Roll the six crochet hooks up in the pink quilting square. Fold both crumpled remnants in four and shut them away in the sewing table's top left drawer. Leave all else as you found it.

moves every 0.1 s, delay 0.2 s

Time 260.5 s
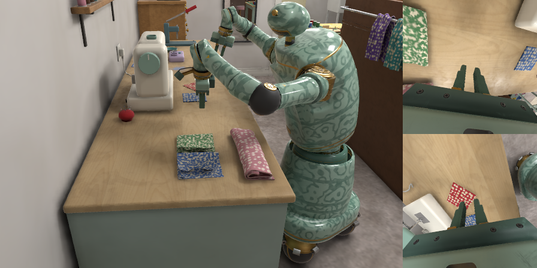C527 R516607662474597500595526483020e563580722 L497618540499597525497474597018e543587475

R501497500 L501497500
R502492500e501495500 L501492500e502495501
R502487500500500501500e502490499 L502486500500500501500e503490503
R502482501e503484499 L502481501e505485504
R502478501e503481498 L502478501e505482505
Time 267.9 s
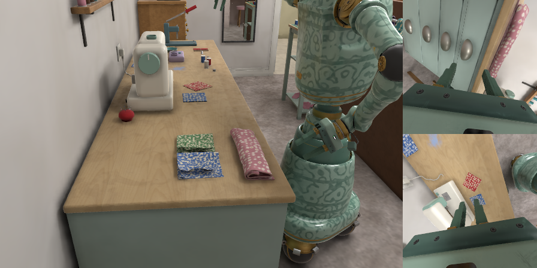C527 R516547662474596500595526484020e573519716 L581642494416553493447415496060e622555456

L490524497499499517500
L491524498498499517500
L491524498498499516500
L491524498499500516500
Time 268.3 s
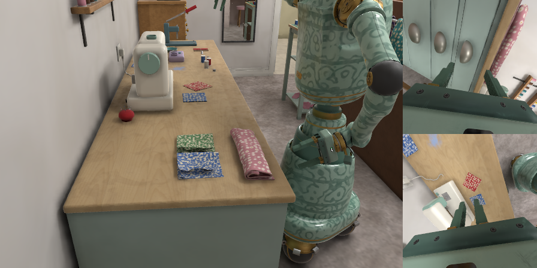C527 R516547662474597500595526484020e573519716 L578650492407536493464407497070e619568461

L492524498499499516500
L494519498499499513500
L498510499499499506500
hold
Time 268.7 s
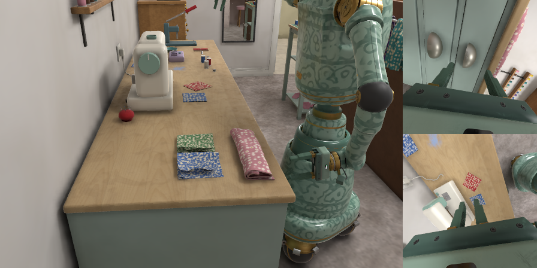C527 R516547662474597500595526484020e573519716 L574660492401512492488401499070e621585473

hold
hold
hold
hold
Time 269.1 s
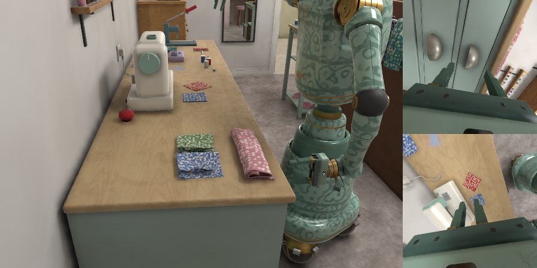C527 R516546662474596500595526484020e573519716 L574663491401507492493400499070e622590477

L499499500
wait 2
L500500500
hold
L498500500500500500488
L490498500500500502500
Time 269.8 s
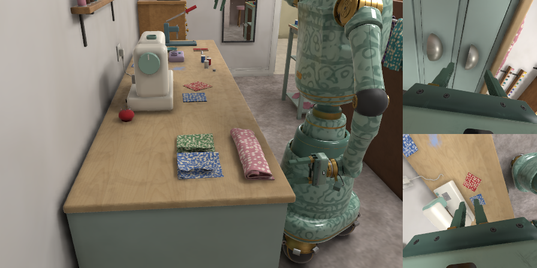C527 R516547662474596500595526484020e573519716 L573662491401507492493400499070e621589477

L480497500500500503500
L475497500500500503500
L475497501499500503500
L485497501
